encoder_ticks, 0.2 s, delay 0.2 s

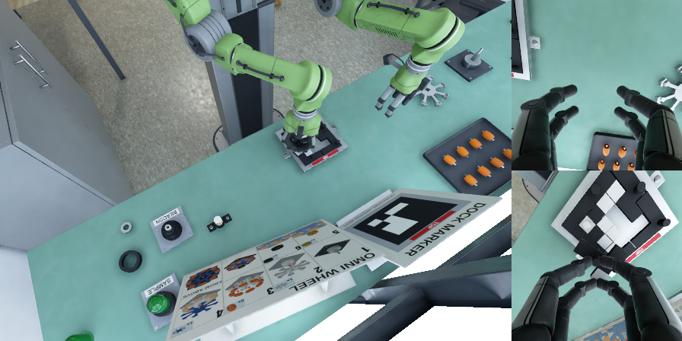R joints -24 -16 38 79 135 124 113, 411 -59 879, 2 -2 -100, 68 73 0, 7, tips 18 -12 146, 18 11 146, -18 5 143, -18 -5 143. L joints 10 -7 27 87 50 -135 -39, 447 260 900, 0 0 -100, -18 98 0, 57, tips 19 36 146, 18 -37 147, -18 -36 147, -18 36 147. Torso joints 829. Base. Camera 741 -349 1589, -40 17 -90, 48 88 -5
1780,1861,2483,2942,3588,3460,3335,7,18,-12,146,18,11,146,-18,5,143,-18,-5,143,2160,1964,2350,3037,2622,512,1602,57,19,36,146,18,-37,147,-18,-36,147,-18,36,147,829,0,0,2048

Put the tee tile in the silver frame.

1678,1958,2408,2891,3626,3412,3564,0,18,5,138,18,-14,133,-18,-13,133,-18,12,134,2160,1964,2351,3037,2623,512,1602,57,19,37,146,18,-37,146,-18,-37,147,-18,37,147,829,0,0,2048
